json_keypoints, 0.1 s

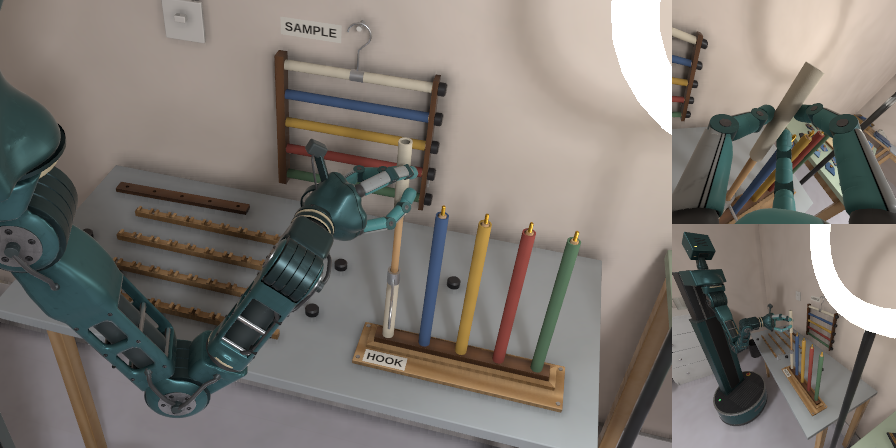R 583 76 1093, 96 30 2, 30 -96 0, 25, tips 0 -20 155, 18 10 154, -18 11 154. Base. Camera 220 -746 1759, 23 73 -64, 96 -29 2
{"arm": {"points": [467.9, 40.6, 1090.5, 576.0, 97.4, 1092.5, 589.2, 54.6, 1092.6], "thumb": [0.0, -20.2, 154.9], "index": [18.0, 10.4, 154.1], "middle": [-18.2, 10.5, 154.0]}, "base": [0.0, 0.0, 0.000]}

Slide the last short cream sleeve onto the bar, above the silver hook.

{"arm": {"points": [467.1, 42.8, 1083.4, 578.1, 90.6, 1085.4, 586.5, 61.7, 1085.5], "thumb": [0.0, -6.0, 148.8], "index": [10.5, 5.7, 151.0], "middle": [-10.7, 5.8, 151.0]}}
